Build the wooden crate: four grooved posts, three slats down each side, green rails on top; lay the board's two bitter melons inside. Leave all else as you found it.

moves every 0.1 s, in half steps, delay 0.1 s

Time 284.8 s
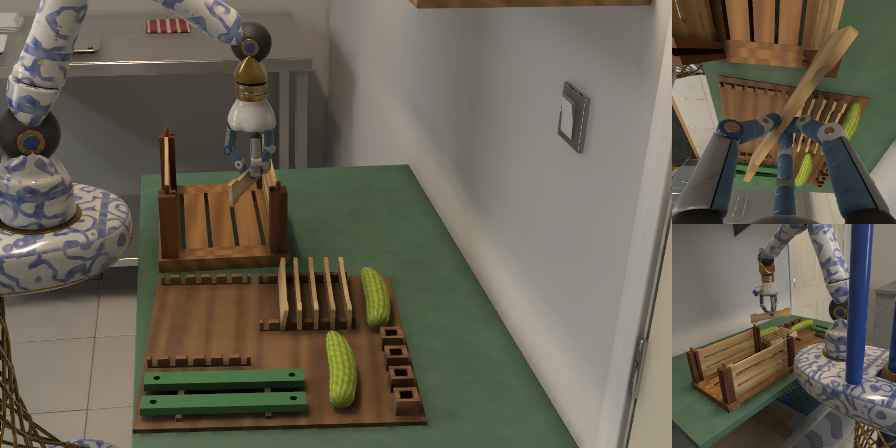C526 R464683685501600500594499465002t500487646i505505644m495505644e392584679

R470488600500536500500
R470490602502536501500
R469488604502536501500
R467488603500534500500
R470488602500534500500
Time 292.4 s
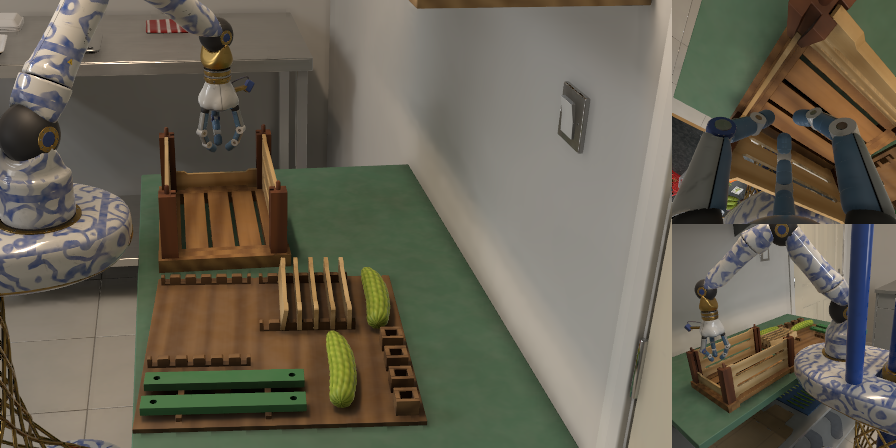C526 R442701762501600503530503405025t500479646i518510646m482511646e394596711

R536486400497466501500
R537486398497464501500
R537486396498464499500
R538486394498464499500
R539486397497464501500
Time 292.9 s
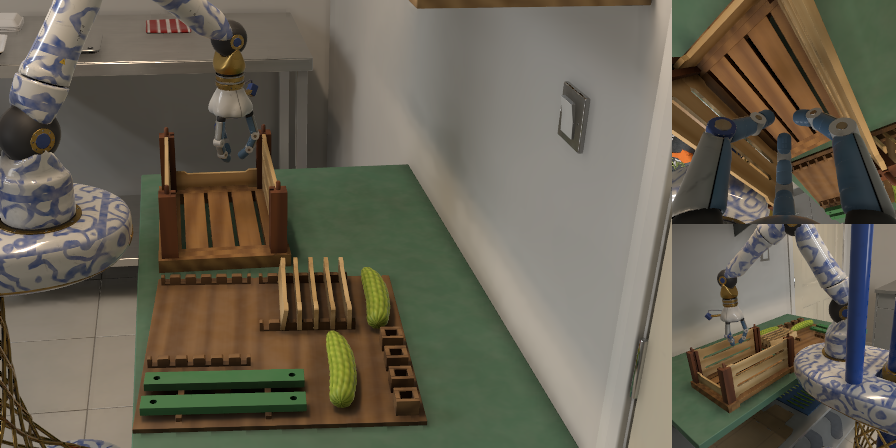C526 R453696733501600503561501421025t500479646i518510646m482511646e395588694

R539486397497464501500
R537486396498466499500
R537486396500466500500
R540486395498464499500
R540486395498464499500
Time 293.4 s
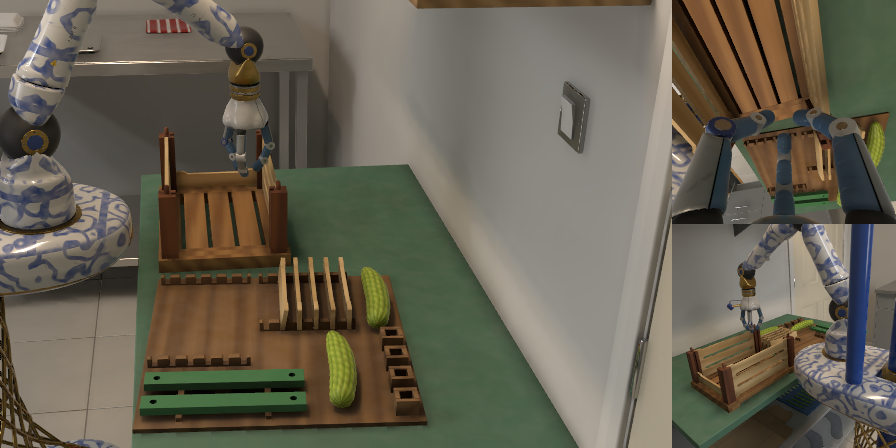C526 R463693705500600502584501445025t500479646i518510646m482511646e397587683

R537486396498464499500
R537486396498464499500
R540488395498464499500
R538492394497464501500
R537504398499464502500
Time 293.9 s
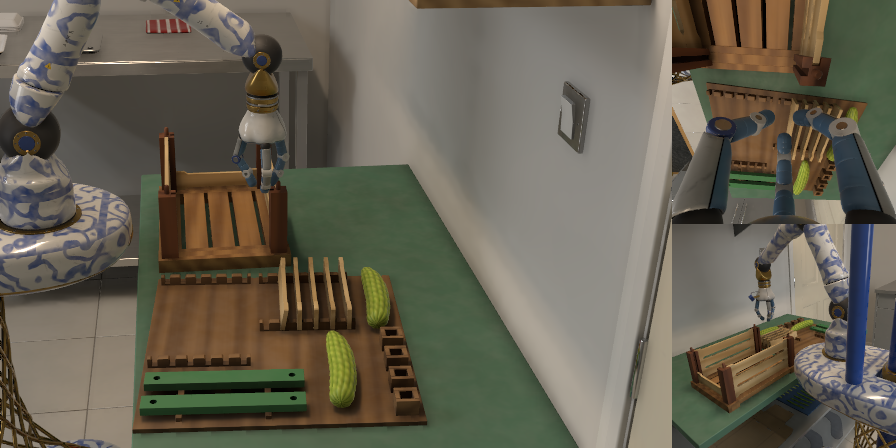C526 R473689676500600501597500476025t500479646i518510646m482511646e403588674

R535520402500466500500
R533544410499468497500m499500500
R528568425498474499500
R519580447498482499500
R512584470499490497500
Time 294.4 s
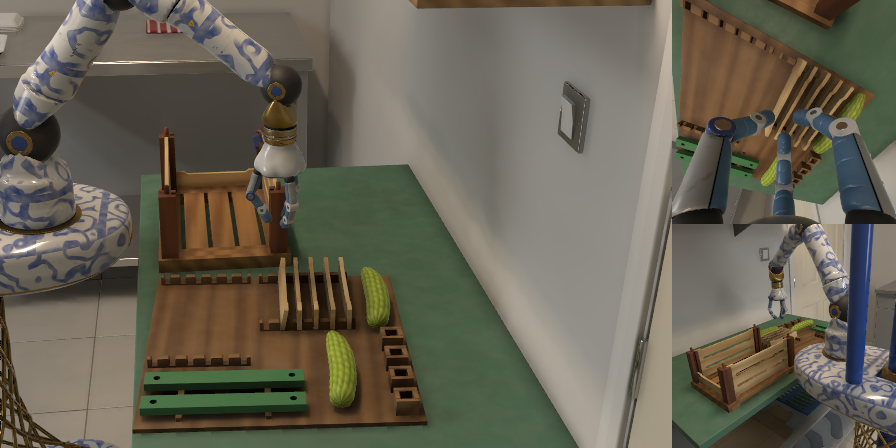C526 R481700653499600500600501503026t500479646i518510646m482511646e415596666

R504574487499494497500
R501560496
R500538500
R499516502
hold
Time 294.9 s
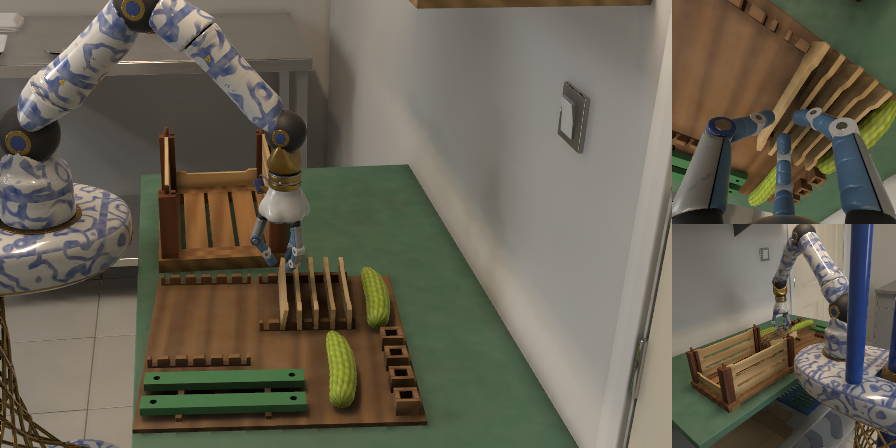C526 R483715650500600500600500507026t500479646i518510646m482511646e422602664

hold
hold
hold
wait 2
R501518496
R504536495
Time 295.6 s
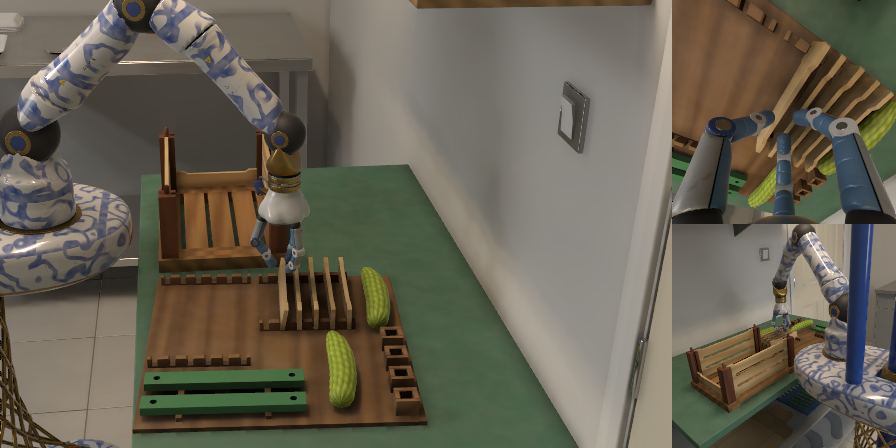C526 R483717650500600500600500507026t500479646i518510646m482511646e422602664

R506542495
R503540497501500498500
R499534497
R497530497
R496522499
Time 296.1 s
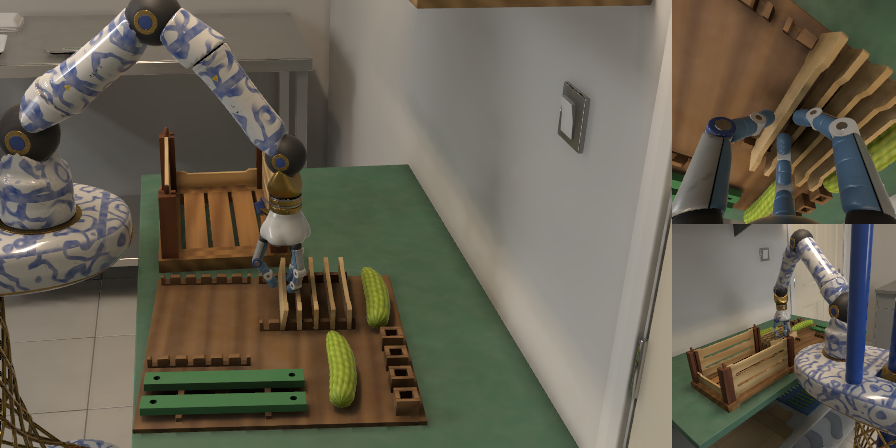C526 R483727649501600500600499507026t500479646i518510646m482511646e427607662

R496516499
hold
R498502499
hold
hold
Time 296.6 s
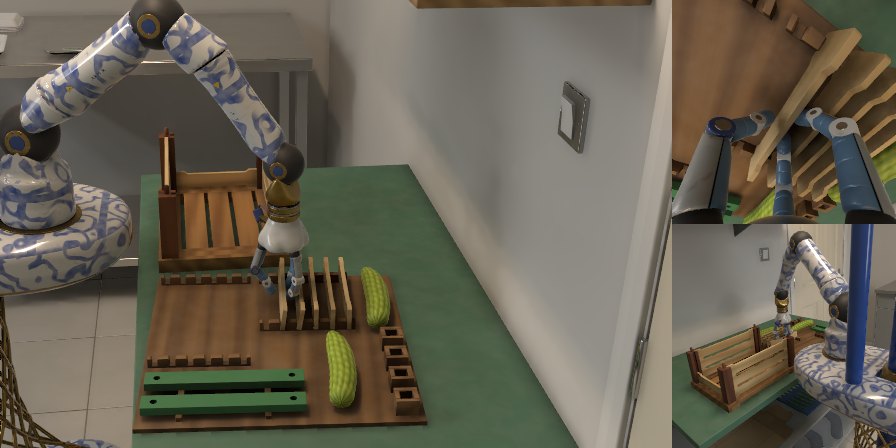C526 R483729649501600500600499507026t500479646i518510646m482511646e428608662

Rt500502500i498499500m502499500
Rt500507500i493496500m507496500
Rt500505500i497498500m504498500
Rt500506498i491495496m509495496
Rt500501500i499499500m502499500
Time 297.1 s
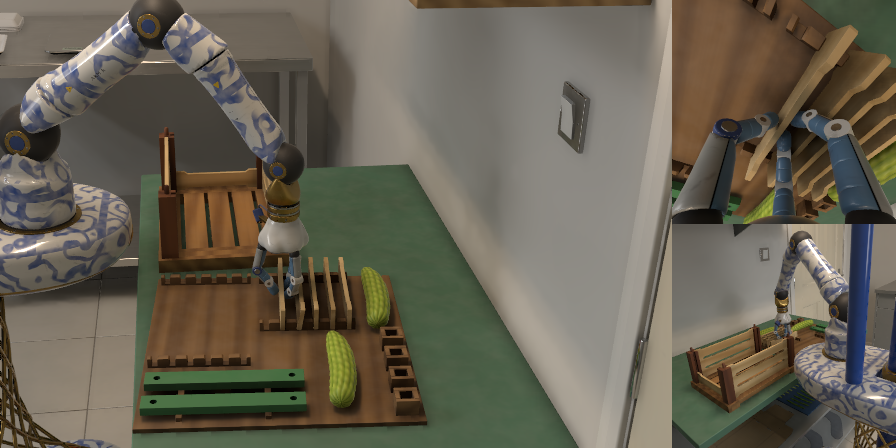C526 R483729649501600500600499507014t500485646i513507646m487508646e428608662

Rt500499501i497499501m503498501
Rt500498501i504502502
Rt500501500i500499500m502498500
Rt500512495i487492493m512492492
Rt500521489i476486483m523487483
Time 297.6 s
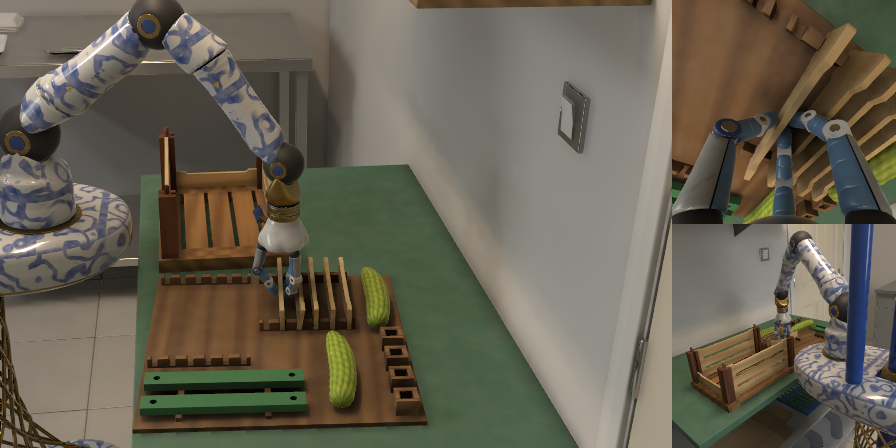C526 R483729649501600500600499507008t500485646i510506646m492506646e428608662

Rt500525485i472484478m527484477
R500496500t500524485m523485480
R500490500m523484480
R500474500
R500454500e480478510
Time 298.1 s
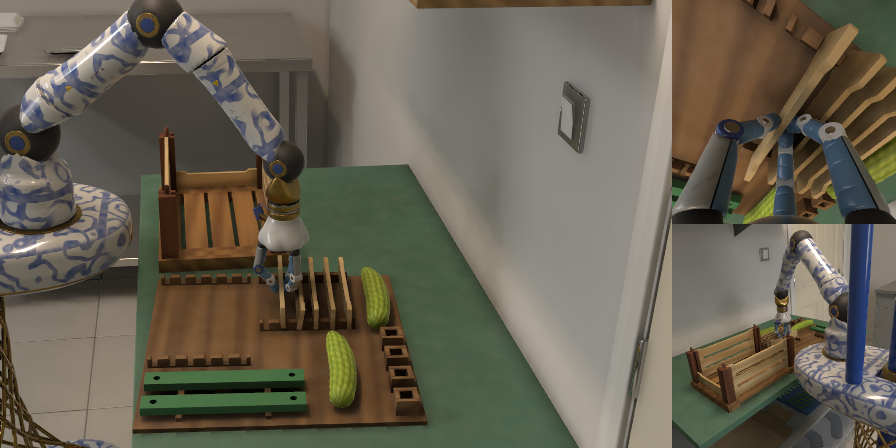C526 R483727649501600500600499507002t500487646i506505643m495505644e426607662

R500428500e469468513
R499408502
R500396500
R502392501
R499390508501502503500
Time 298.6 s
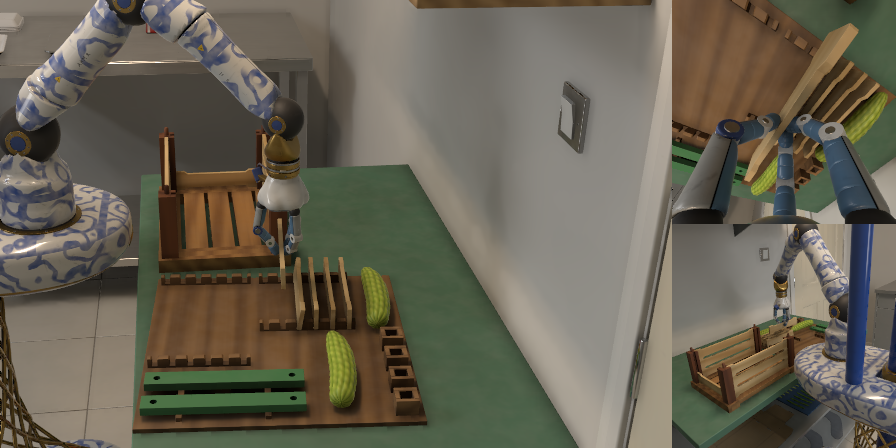C526 R483703649502600500600498507002t500487646i506505643m495505644e415596665

R494390519501506503500
R486400538499514502500
R479414558499520502500
R473438579499526502500
R467458592499532502500
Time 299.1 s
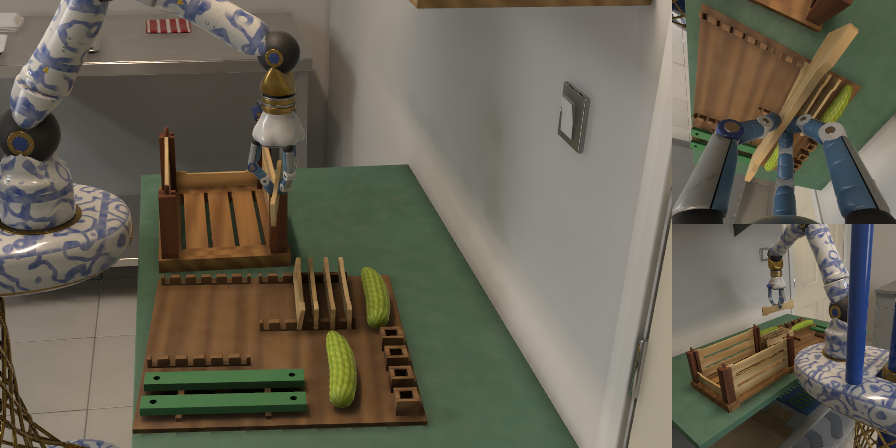C526 R478678661501600500600499493002t500487646i505505643m495505644e402588671

R463478602500536500500
R461494603500536500500
R460502605501536503500
R460502605501536503500
R462504606502536501500
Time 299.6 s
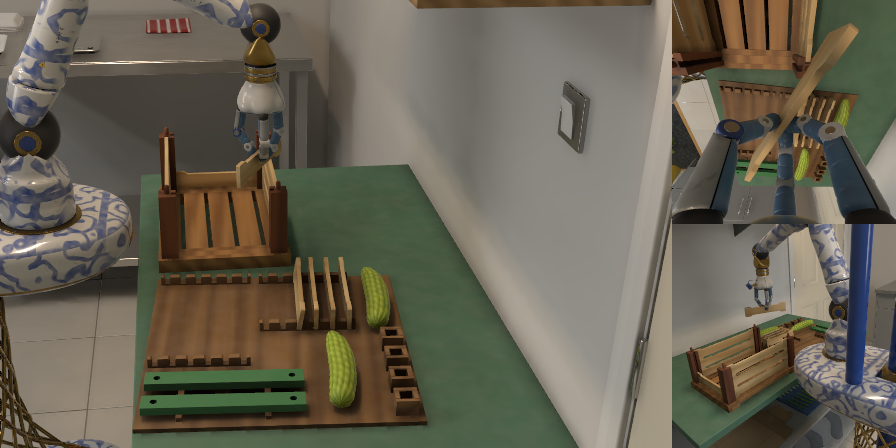C526 R468676689501600500592499460002t500487646i505505643m495505644e393585678

R462504606500536500500
R461504603500536500500
R461504603502536501500
R460504605502536501500
R462504606500536500500
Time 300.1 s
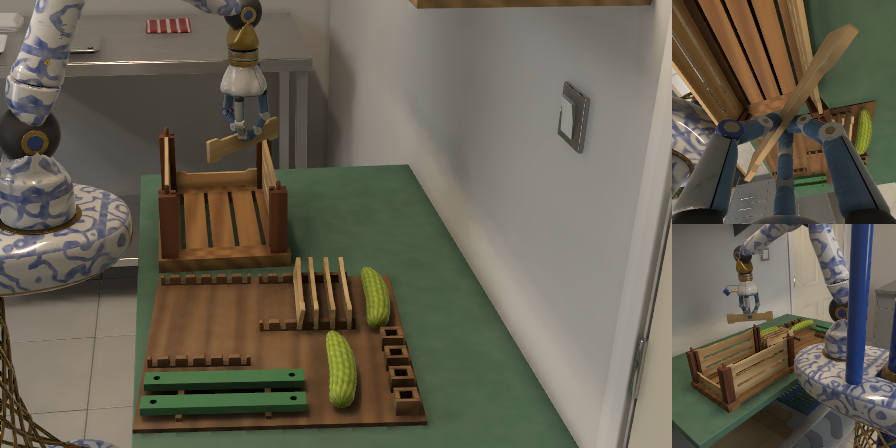C526 R458677717500600500574500433002t500487646i505505643m495505644e390584685

R462504606500536500500
R461504603502536501500
R461504603502536501500
R463504604501536498500
R463504604501536498500
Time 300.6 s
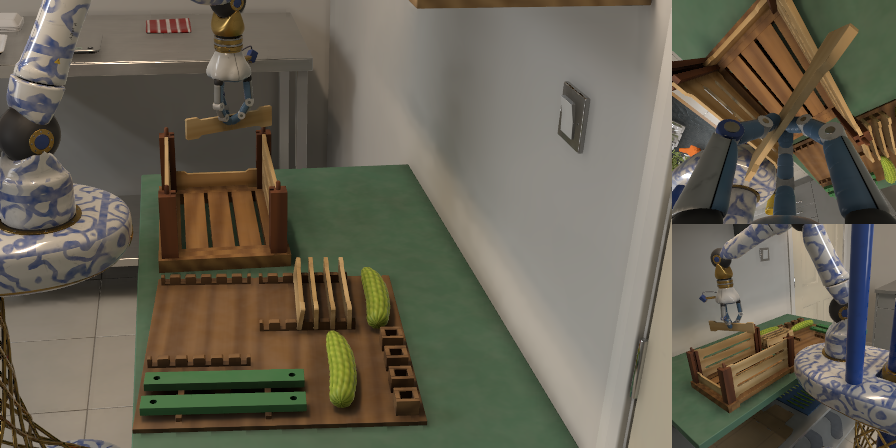C526 R448679745500600499547499412002t500487646i505505643m495505644e391588696

R462504601502536501500
R464504593502532501500
R470504581500528500500
R478506564501522498500
R482512549503518499500
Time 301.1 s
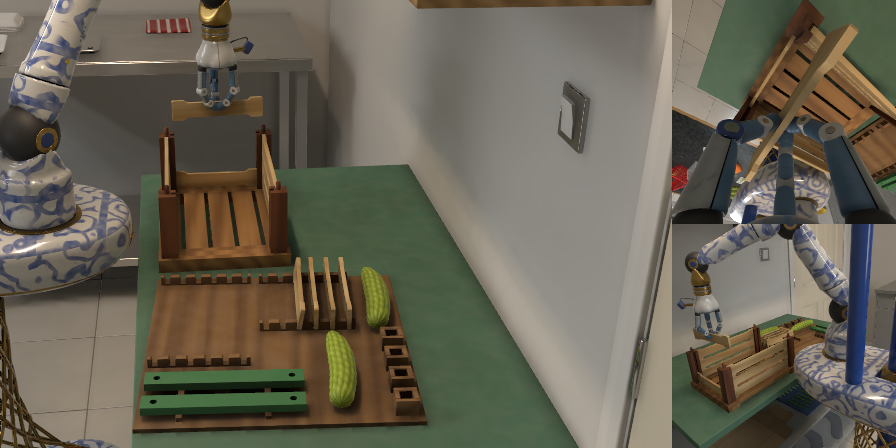C526 R439680769500600499521499402002t500487646i505505643m495505644e392593708

R488522530503512499500
R493528517502506501500
R498520506
hold
hold
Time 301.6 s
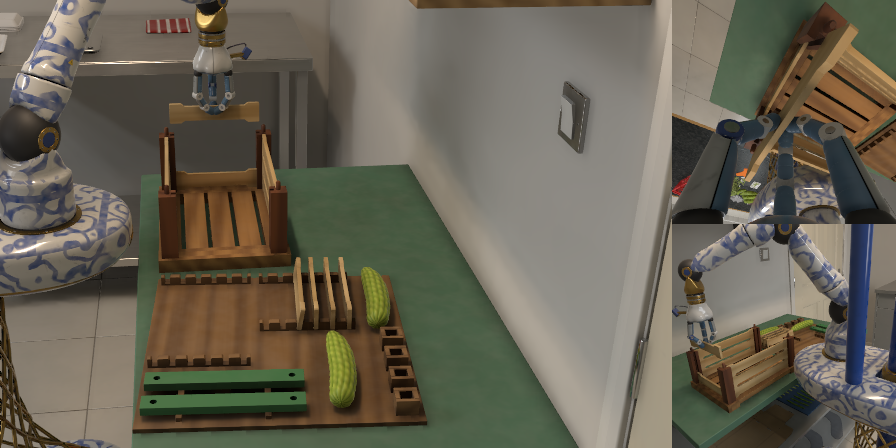C526 R438685773500600500516500401002t500487646i505505643m495505644e392595712

hold
R500500500
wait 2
R499510502503500499500
R499522504505502497500
R499526504
R499524502
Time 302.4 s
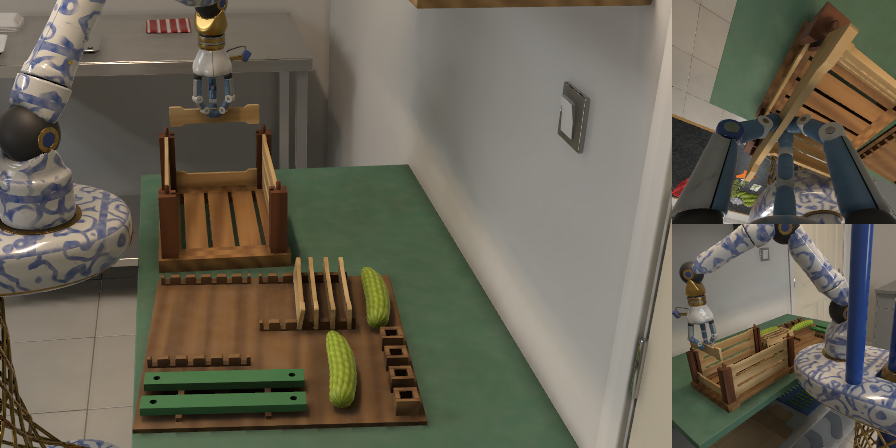C526 R438688774501600502515502401002t500487646i505505643m495505644e392596712

R500518500
R500514500
R500512500
R500512500
R500514500
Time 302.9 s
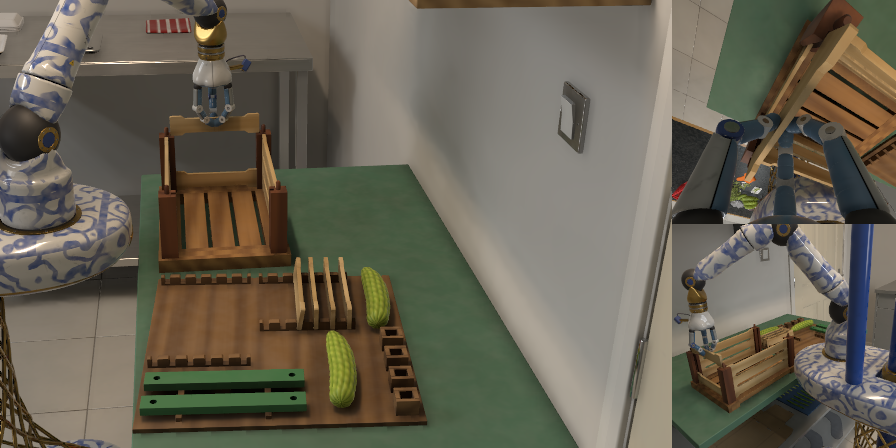C526 R438692774501600502515502401002t500487646i505505643m495505644e393597713

R501516498
R501512498
hold
hold
hold
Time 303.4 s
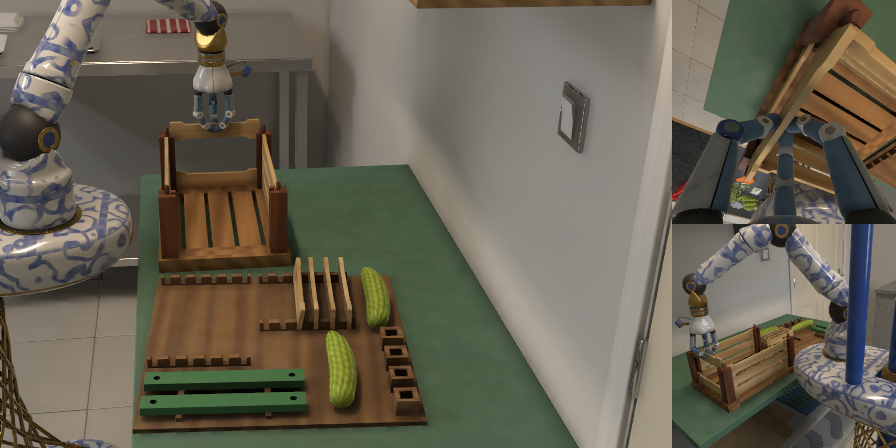C526 R438695774501600502515502401002t500487646i505505643m495505644e394597714

R500520500
R500544500
R500560500
R500566500
R500558500
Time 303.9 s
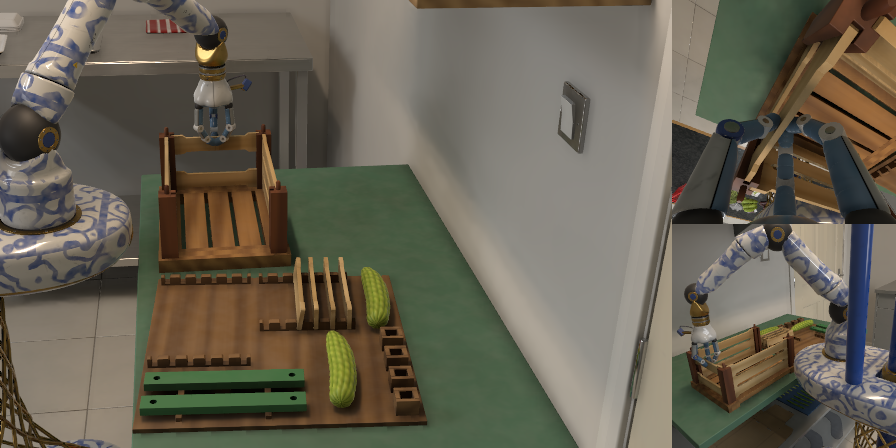C526 R438707774501600502515502401002t500487646i505505643m495505644e396601718

R500544500
R500528500
R500518500
R501510498
hold
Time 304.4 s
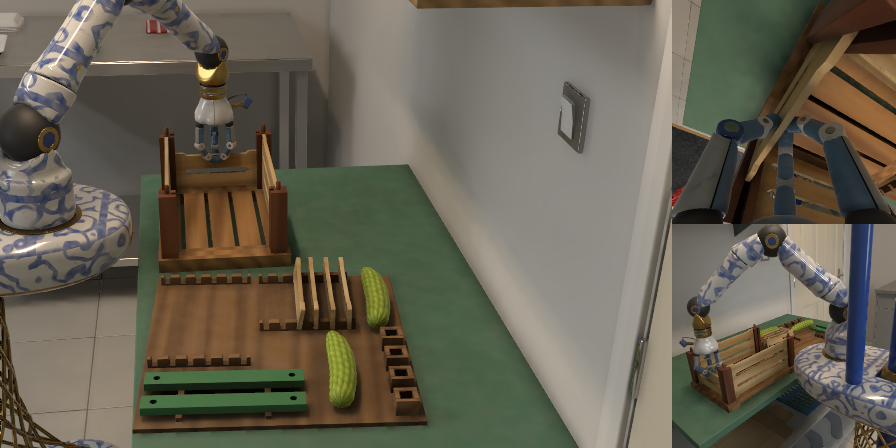C526 R438715774501600502515502401002t500487645i505505643m495505644e398604721

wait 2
Rt500512494i487492491m512491491
Rt500501500i499500500m501500500
Rt500499500i501500500m499500500
Rt500499500i501501500m499501500
Rt500498499i501500499m499500499
Rt500498499i502501499m498501499
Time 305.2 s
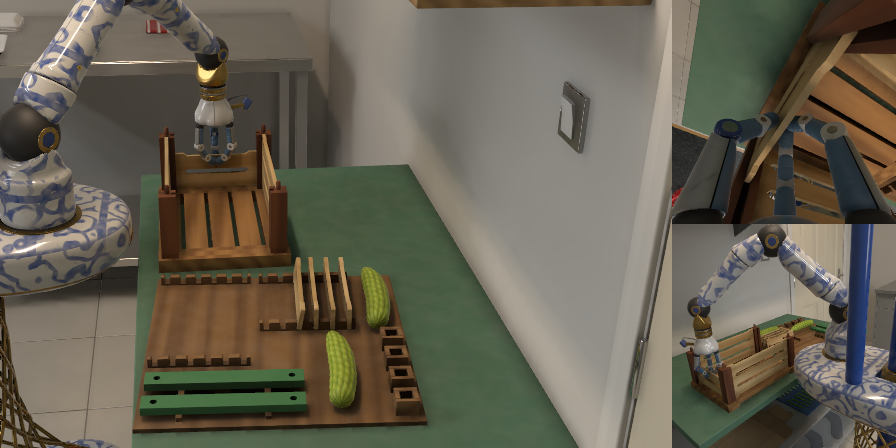C526 R438715774501600502515502401008t500484646i508507644m493507644e398604721

Rt500494500i507503501m493503501
Ri508503502m491503502
Rt500497501i508503503m492503503
Rm494501502
R500488500m497501501
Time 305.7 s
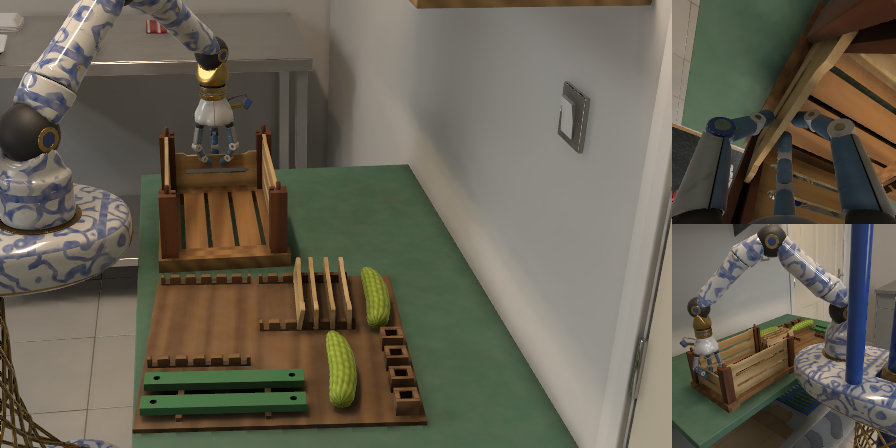C526 R438715774501600502515502401023t500479646i516510646m485510646e398604721

R500468500
R501454496500498500500i501500500
R503452490500496500500m499500500
R509462480499492502500
R515472465499488502500
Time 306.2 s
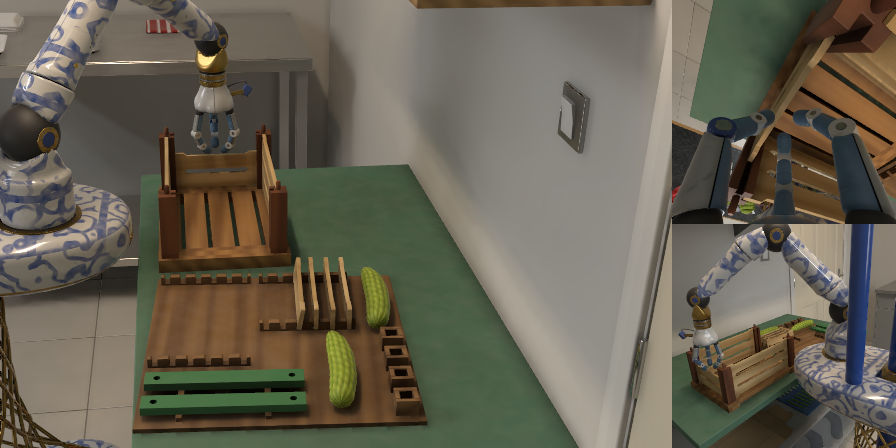C526 R438706773501600503517502402025t500479647i518511647m482510647e396601717

R523478447498482499500
R531478430498476499500
R535476417500472500500
R540476406500468500500
R542476402498466499500
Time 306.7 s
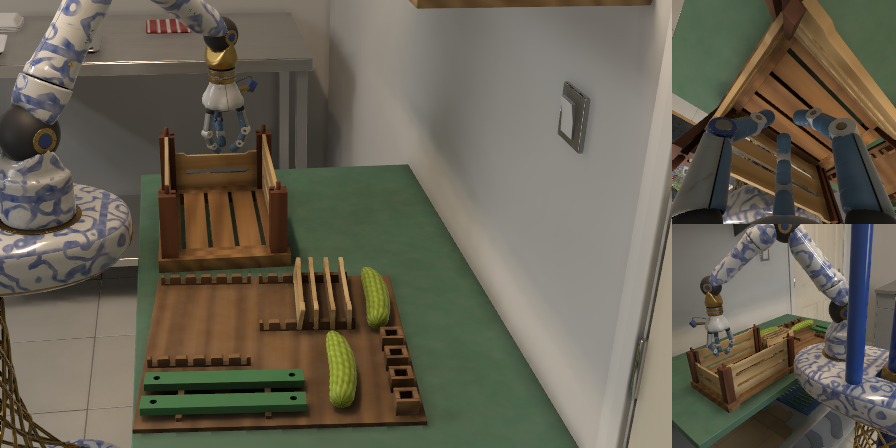C526 R447699753501600503540502408026t500479647i518511647m482510647e397593703

R542474402497466501500
R542474400497466501500
R542476400497466501500
R542474400498464499500
R542474402498466499500
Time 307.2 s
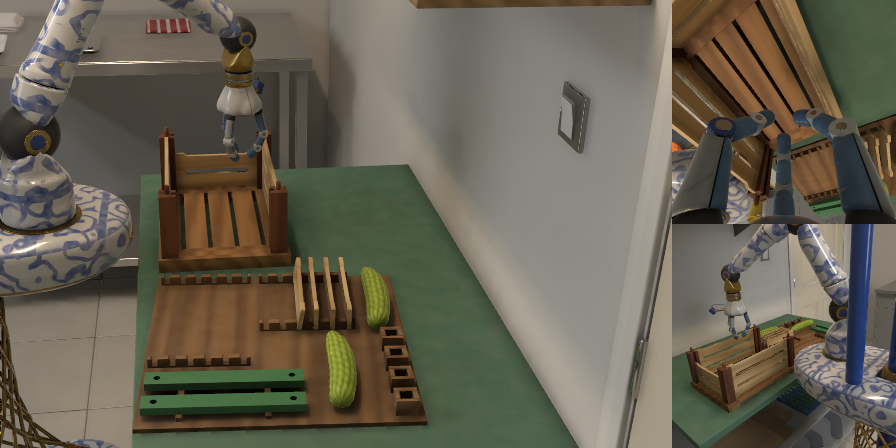C526 R458692726501600502567501426026t500479647i518511647m482510647e397588690

R542474402498466499500
R544476403500466500500
R544476403499466502500
R544476403497466501500
R542476402498466499500
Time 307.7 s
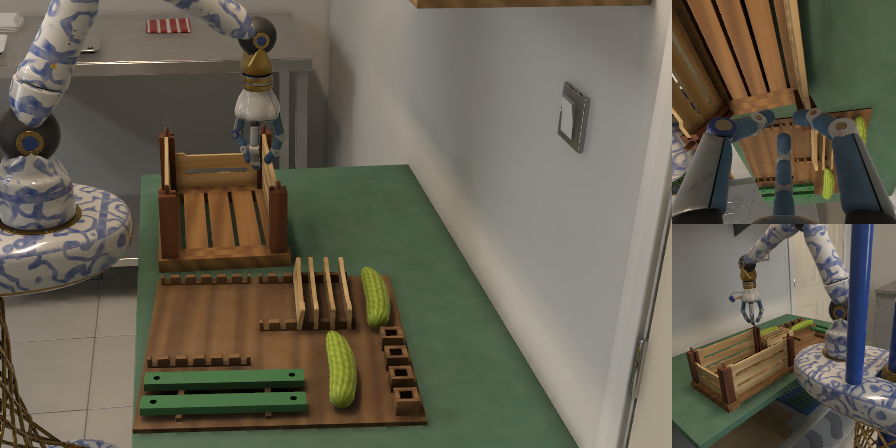C526 R468686702500600502585501447026t500479647i518511647m482510647e398587682

R542476400498464499500
R542480400498464499500
R544488403498466499500
R542500402500466500500
R542514402500466500500
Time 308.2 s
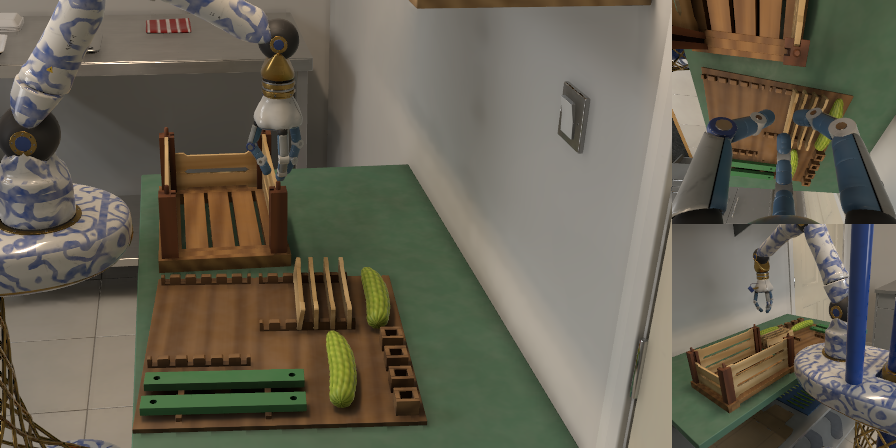C526 R481681673500600501598500481026t500479647i518511647m482510647e405590672

R537534409498470499500
R534554419498472499500
R527574435498478499500
R521590452499484497500
R514594471501488498500
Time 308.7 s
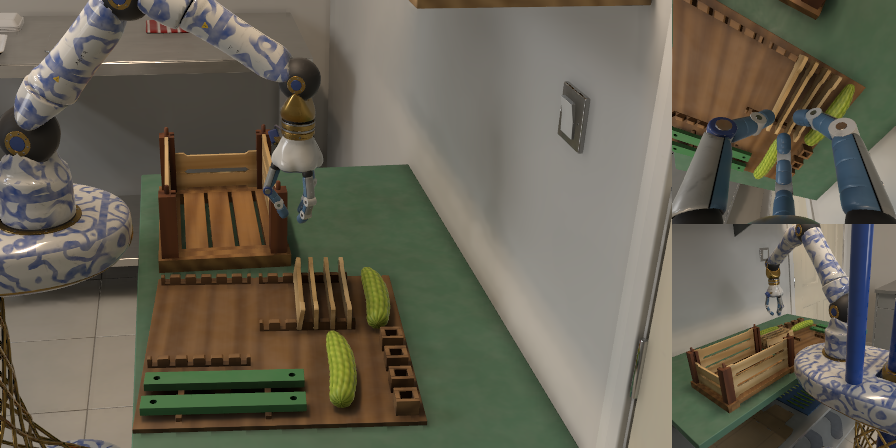C526 R489697653500600500600500504026t500479647i518511647m482510647e418598663

R507590485
R502576494498498499500
R498556499
R499536502
R500516500501500498500
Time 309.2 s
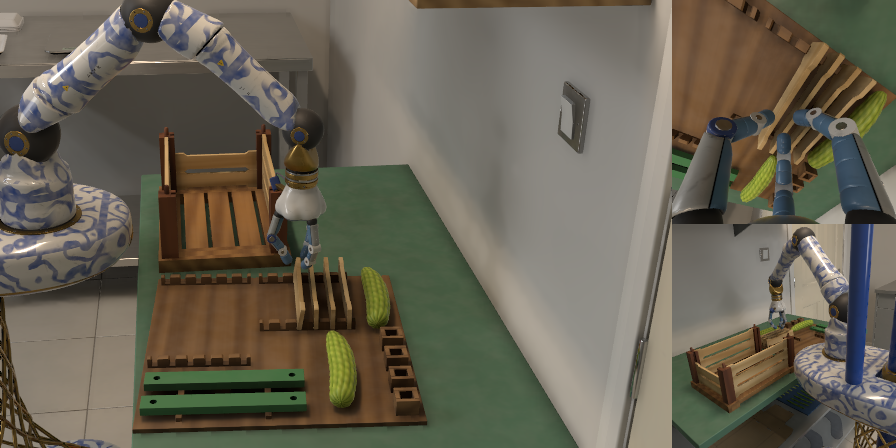C526 R490715651499600500600501507026t500479647i518511647m482510647e425606661

hold
hold
hold
hold
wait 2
R503518497
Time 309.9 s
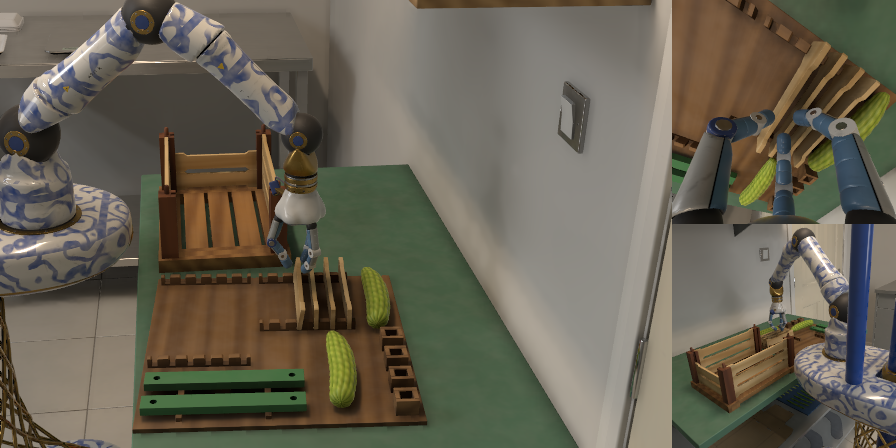C526 R490716651500600500600500507026t500479647i518511647m482510647e425606661

R506534495
R506540495501500498500
R503540497
R501534498
R498530499
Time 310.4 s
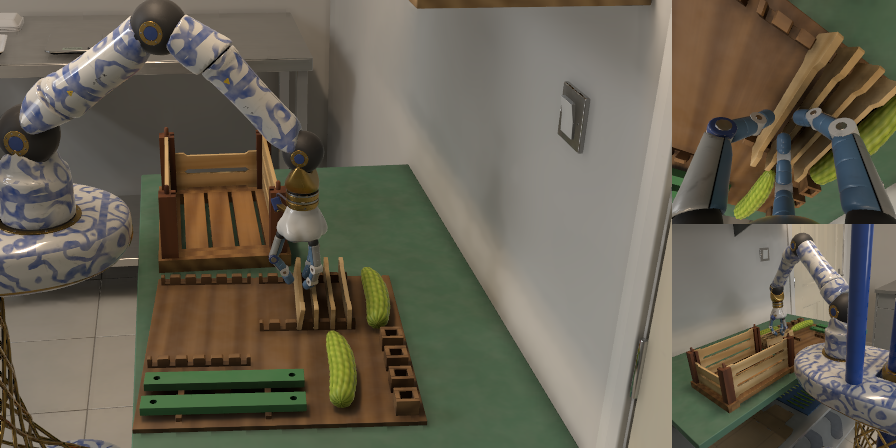C526 R491725650501600500600499507026t500479647i518511647m482510647e429610660

R496522501
R494516500
hold
hold
R500500500
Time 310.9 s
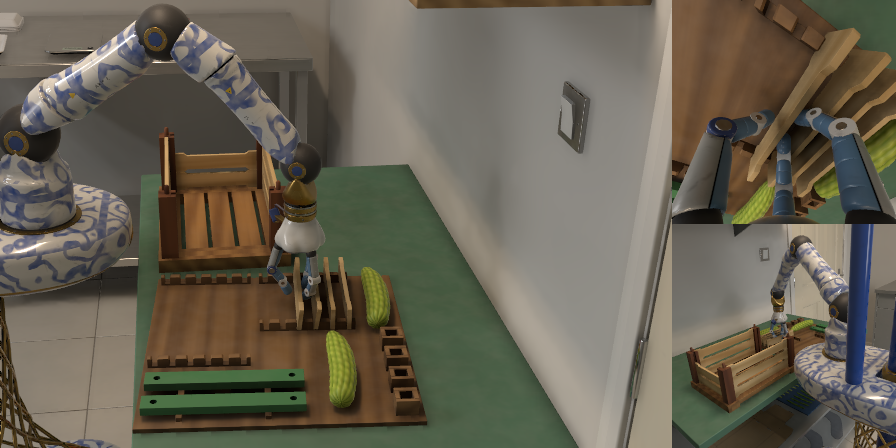C526 R490729649501600500600499507026t500479647i518510647m482510647e430612659

hold
hold
hold
Rt500506500i495497500m505497500
Rt500511500i491495500m510495500
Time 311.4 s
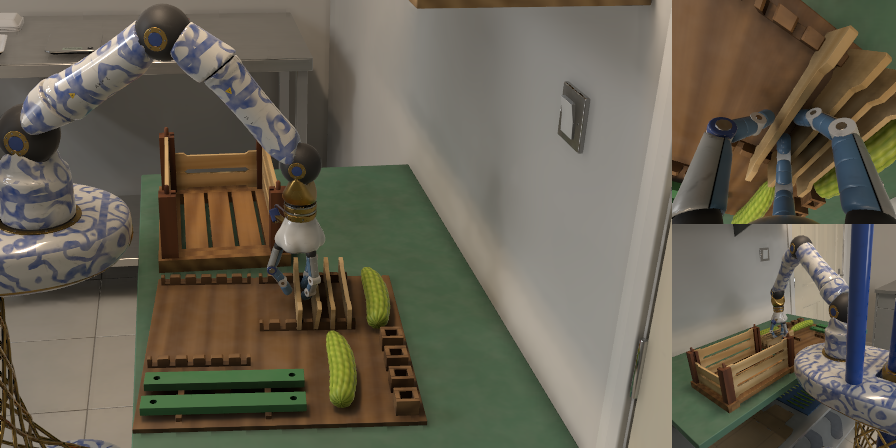C526 R490729649501600500600499507024t500480647i517510647m482510647e431612659

Rt500506498i492495497m508496497
Rt500501500i499499500m502499500
Ri501500500m503497500
Rt500512495i490493495m510493495
Rt500521489i477486484m522486484
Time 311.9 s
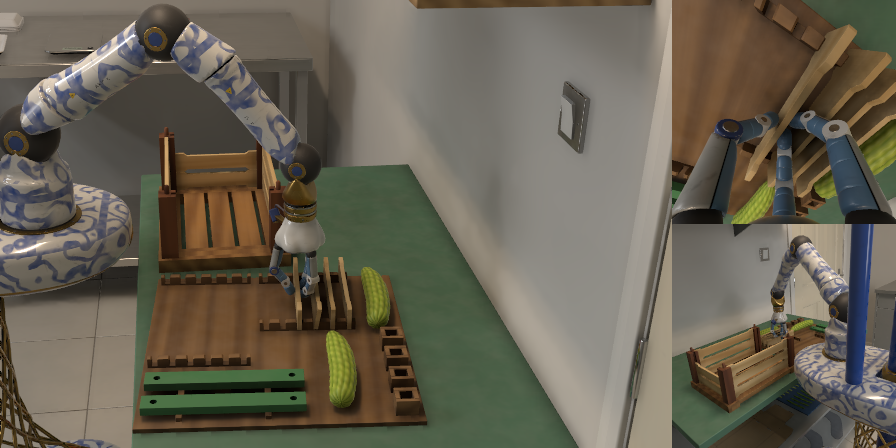C526 R490729649501600500600499507009t500486647i511507646m491506646e431612659

Rt500526484i471483477m527483476
R500498500i478485482m521484481
R500494500t500523486i478485482m522485482
R500482500m521485482
R500464500i479485482
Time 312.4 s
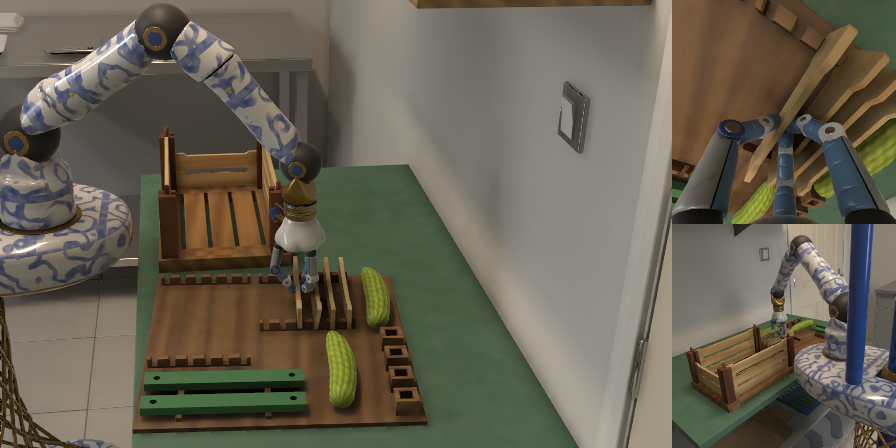C526 R490728649501600500600499507002t500487646i505506644m495506644e430611660

R500440500
R500418500t500522487
R499404504i479486483
R496396511500504500500
R490394526499508502500
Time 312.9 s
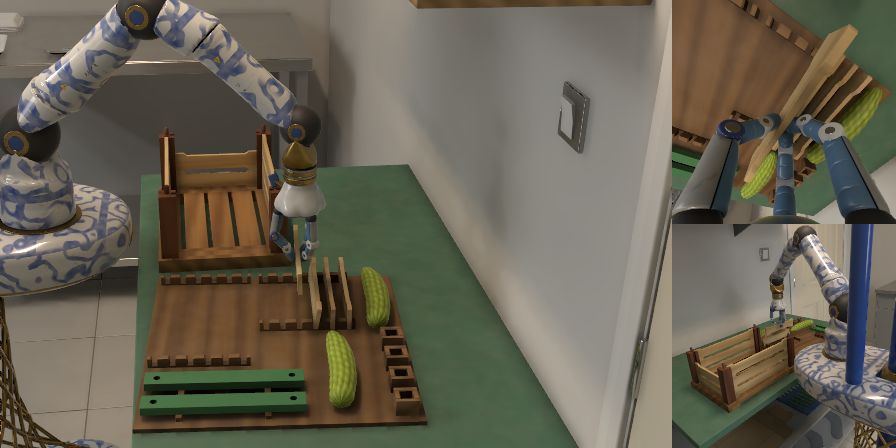C526 R490706651502600500600498506002t500487646i505506644m495506644e420601662

R482402543499514502500m520486483
R475414559499520502500
R468430574499526502500i480486483
R464446587501530503500
R460464594501532503500
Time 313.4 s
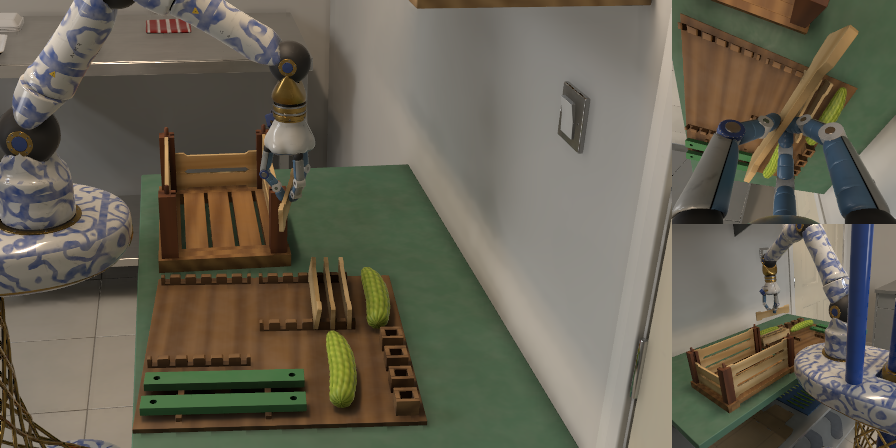C526 R483685667501600500599499486002t500488646i505506644m495506644e407591670

R458474600500534500500
R455478601500536500500
R456480599501536503500
R458482600501536503500
R458482598500534500500
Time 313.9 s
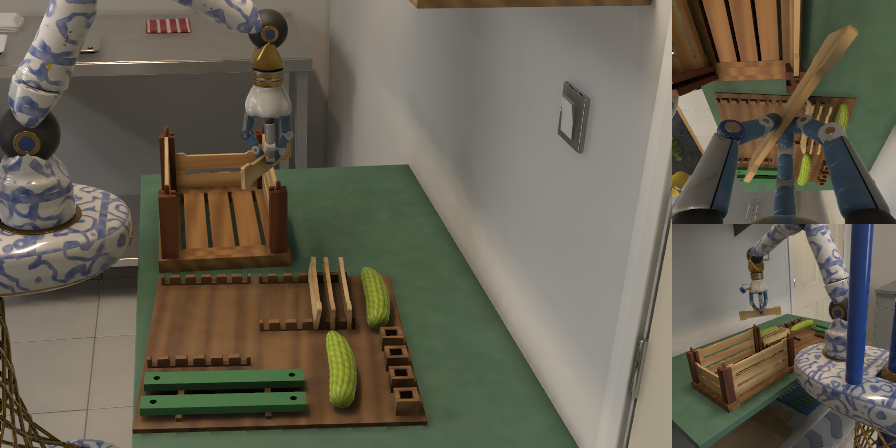C526 R471679694501600500589499455002t500488646i505506644m495506644e397586679

R458482600500534500500
R456482599502534501500
R458482600502534501500
R458482600499534502500
R458482600499534502500
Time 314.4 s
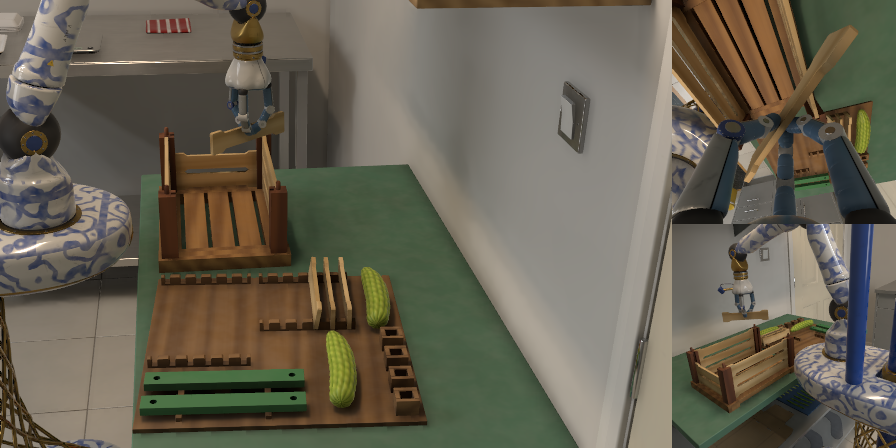C526 R460674721501600499571499429002t500488646i505506644m495506644e392585686

R458482600500536500500
R456480599502536501500
R456482599502534501500
R458484598500534500500e505510531
R460484594500534500500
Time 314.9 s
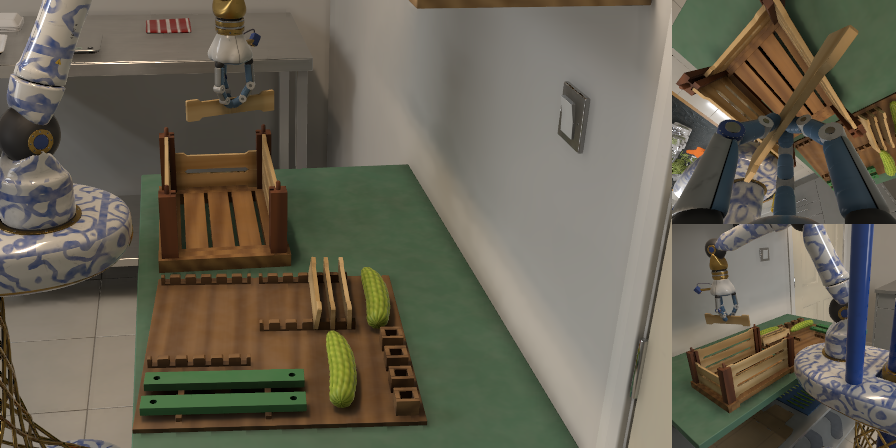C526 R448669748500600499545499410002t500488646i505506644m495506644e392587694

R461488588500532500500
R463504583503528499500
R467524578503526499500
R474544563502522501500
R482562543500516500500
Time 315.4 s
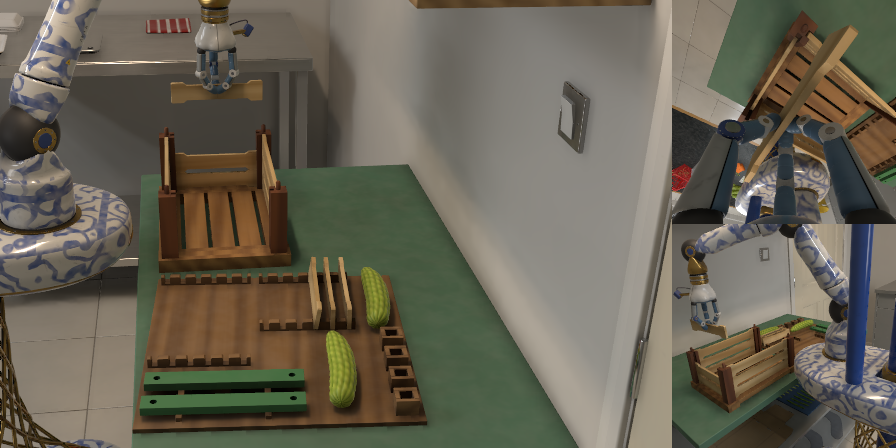C526 R439673770500600500520500402002t500488646i505506644m495506644e393592706

R488564524
R495554509502504501500
R499534502
R501516498
hold
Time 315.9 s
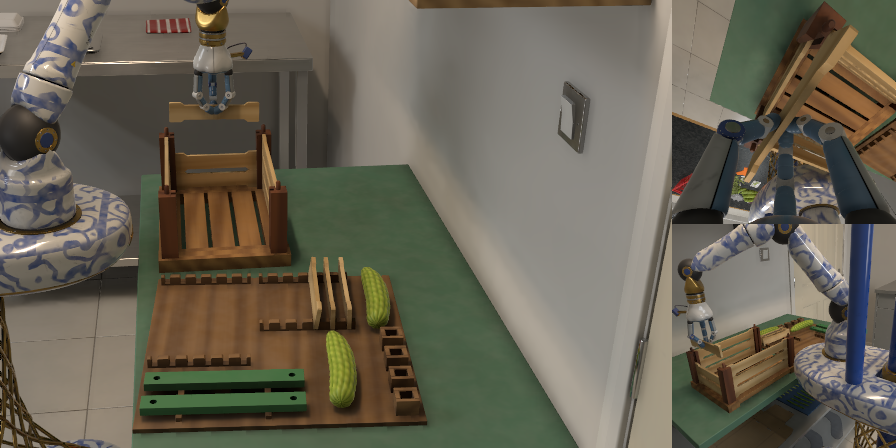C526 R438685773499600500516500401002t500488646i505506644m495506644e395596710

hold
hold
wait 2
R499508502503500497500
R499516504508500496500
R499522504
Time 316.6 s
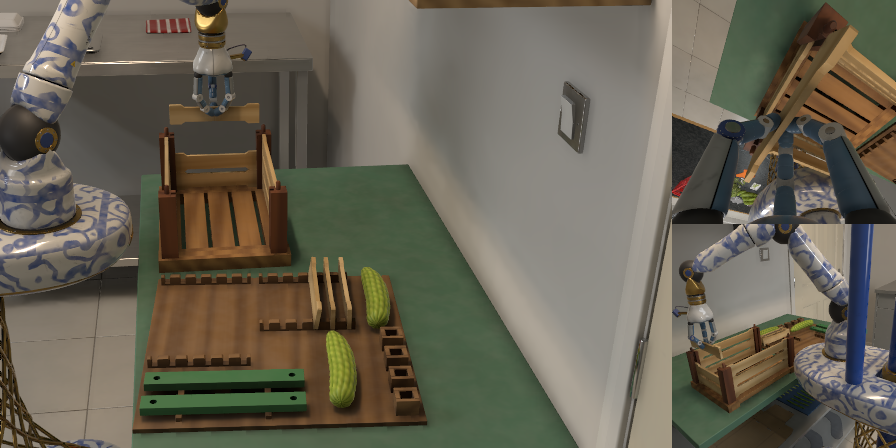C526 R438687774501600503516502401002t500488646i505506644m495506644e395595710

R499524502503500499500
R499524502
R500516500
R501514498
R501514498
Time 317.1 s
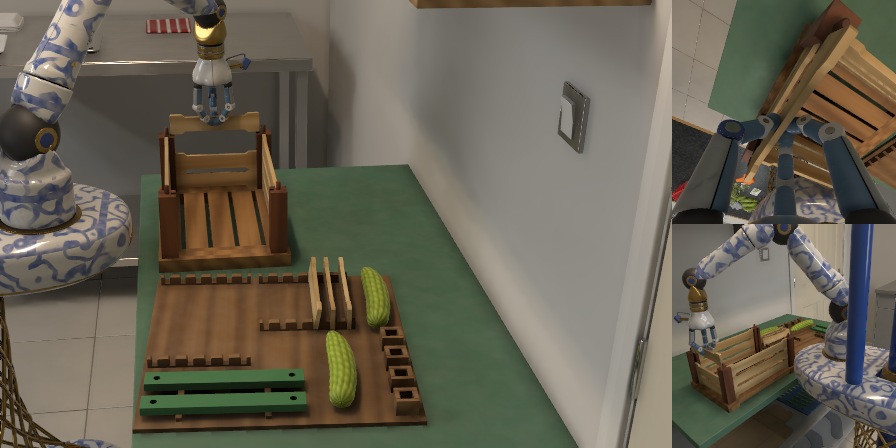C526 R438692774502600504516503401002t500488646i505506644m495506644e395596711

R500516500
R500516500
R500512500
hold
hold
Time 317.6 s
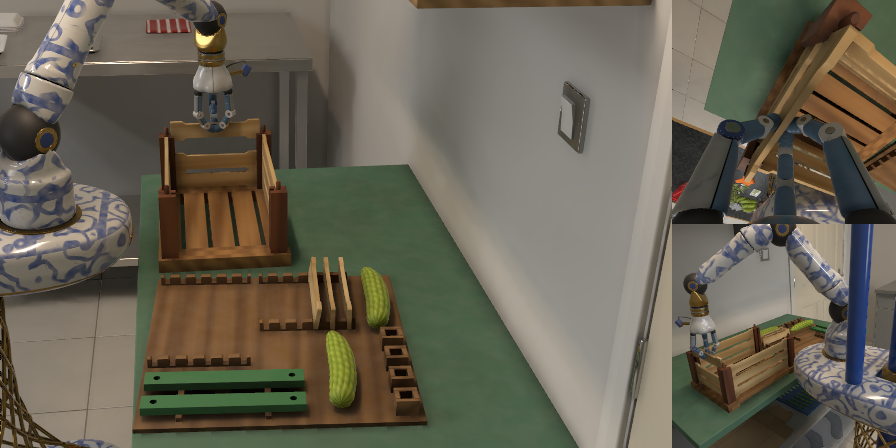C526 R438695774502600504516503401002t500488646i505506644m495506644e396597712

hold
R500514500
R500528500
R500532500
R500526500
R500520500
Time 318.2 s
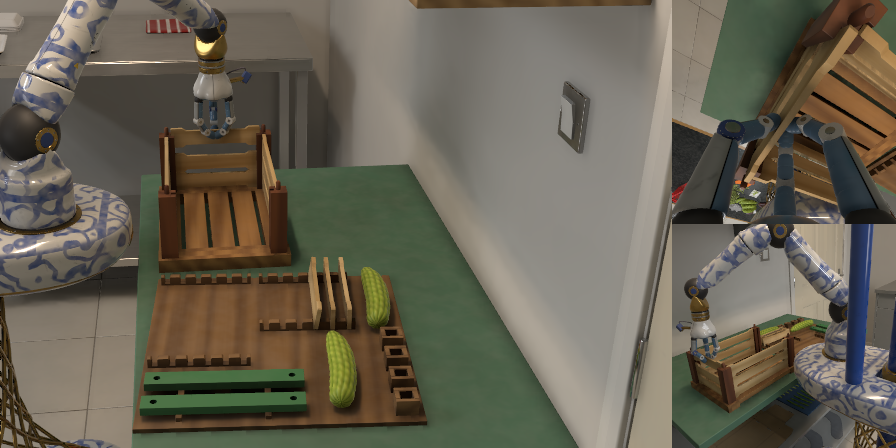C526 R438701774502600503516503401002t500488646i505506644m495506644e398599714

R500514500
R500506500
hold
hold
Rt500512494i489492492m511492492
Rt500499500i499500500m501500500
